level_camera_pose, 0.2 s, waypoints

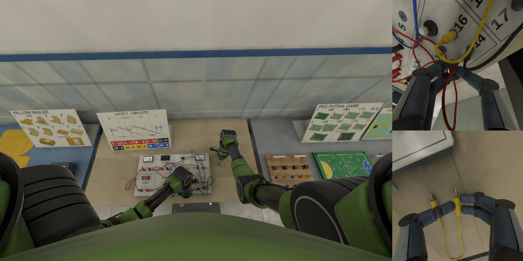R 163 1004 327, -1 100 9, 23 -9 97, 7, tips 0 -12 127, 12 11 130, -12 12 130. L -98 959 106, -33 94 9, 54 26 -80, 0, tips 0 4 142, 12 -12 146, -12 -1 142. Base. Head 0 62. Camera 1024, 0 88 47, 100 0 0
R541751332499600509523491597007t500500500i500500500m500500500 L475740277467594509554526420000t500500500i500500500m500500500 B500500500 E500500

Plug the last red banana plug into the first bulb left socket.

R541744332499600509523491597000t500503499i500497498m500497498 L475741276467594508554526420000t500479486i500524489m500511494
